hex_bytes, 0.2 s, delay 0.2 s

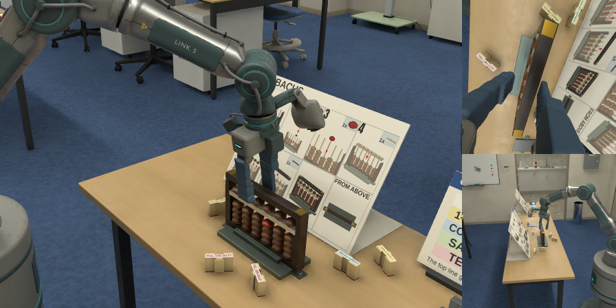R 80 561 977, 12 99 10, 76 -16 63, 45. Base. Camera 709, 1 45 89, 100 -1 0

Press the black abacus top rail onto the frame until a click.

88878D632800800800812800800800
